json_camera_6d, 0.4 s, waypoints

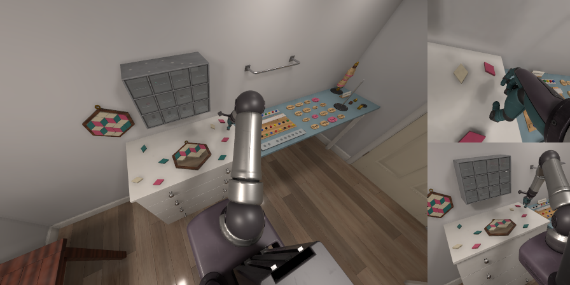R 105 -124 1064, -16 61 78, 10 -77 63, 27, tips 16 18 106, 16 76 108, 6 44 74, -10 40 66, -21 39 60. Base. Camera 796, 0 -63 -78
{"arm": {"position": [0.105, -0.124, 1.064], "rotation": [-0.981, -0.182, -0.062, 0.103, -0.771, 0.628], "gripper": 0.027, "thumb": [0.016, 0.018, 0.106], "index": [0.016, 0.076, 0.108], "middle": [0.006, 0.044, 0.074], "ring": [-0.010, 0.040, 0.066], "little": [-0.021, 0.039, 0.060]}, "base": [0.000, 0.000, 0.000]}

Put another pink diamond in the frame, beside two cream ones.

{"arm": {"position": [0.070, -0.177, 1.137], "rotation": [-0.975, -0.203, -0.091, 0.103, -0.773, 0.626], "gripper": 0.027, "thumb": [0.016, 0.018, 0.106], "index": [0.016, 0.076, 0.108], "middle": [0.006, 0.044, 0.074], "ring": [-0.010, 0.040, 0.065], "little": [-0.021, 0.039, 0.060]}, "base": [0.000, 0.000, 0.000]}
